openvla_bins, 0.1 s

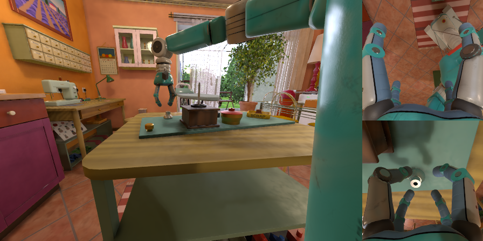R -73 -77 535, 1 97 24, -84 -13 53, 47, tips 0 -30 123, 30 0 123, 0 30 123, -30 0 123. L -294 -295 11, 0 97 24, 71 -17 69, 126, tips 0 73 123, 73 0 123, 0 -73 123, -73 0 123. Base. Head -45 14. Camera 923, 0 -97 -24

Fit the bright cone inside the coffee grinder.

128 128 129 128 128 128 96 128 128 128 128 128 128 128 128 128 128 128 128 128 128 128 128 128 128 255 128 128 128 128 128 128 128 128 128 128 128 128 128 128 128 128 128
